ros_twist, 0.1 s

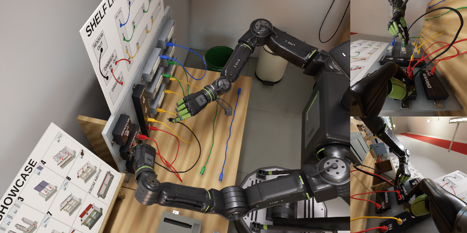R 575 84 206, 75 39 -54, 4 78 62, 0, tips 17 37 124, 16 59 126, 7 45 63, -10 44 56, -22 42 50. L 671 259 187, 69 -27 -68, 12 96 -25, 0, tips 18 -37 124, 16 -58 125, 7 -46 63, -10 -43 55, -22 -42 50. Base. Camera 365 675 1066, 20 -56 -80, -96 -28 -5

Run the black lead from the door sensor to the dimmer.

right_twist: {linear: {x: 0.000, y: 0.000, z: 0.000}, angular: {x: 0.00, y: 0.00, z: 0.00}}
right_gripper: {position: 0.000}
right_thumb: {thumb_x: -0.010, thumb_y: -0.003, thumb_z: 0.007}
right_index: {index_x: 0.003, index_y: -0.007, index_z: -0.009}
right_middle: {middle_x: 0.000, middle_y: 0.000, middle_z: 0.000}
right_ring: {ring_x: 0.000, ring_y: 0.000, ring_z: 0.000}
right_little: {little_x: 0.000, little_y: 0.000, little_z: 0.000}
left_twist: {linear: {x: 0.012, y: -0.003, z: 0.001}, angular: {x: 0.00, y: 0.00, z: 0.00}}
left_gripper: {position: 0.000}
left_thumb: {thumb_x: 0.000, thumb_y: 0.000, thumb_z: 0.000}
left_index: {index_x: 0.000, index_y: 0.000, index_z: 0.000}
left_middle: {middle_x: 0.000, middle_y: 0.000, middle_z: 0.000}
left_ring: {ring_x: 0.000, ring_y: 0.000, ring_z: 0.000}
left_little: {little_x: 0.000, little_y: 0.000, little_z: 0.000}
cmd_vel: {linear: {x: 0.000, y: 0.000}, angular: {z: 0.00}}
